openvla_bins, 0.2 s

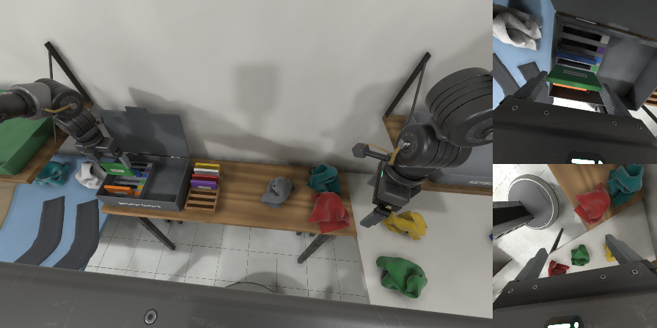R 302 91 521, 0 58 82, 44 -73 52, 110. L -479 -2 769, 0 58 81, 99 8 -6, 99. Base. Head 6 54. Camera 779, 0 -58 -81

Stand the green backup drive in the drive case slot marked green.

128 128 128 128 128 128 255 127 136 140 128 128 128 204 128 128 128 128 128
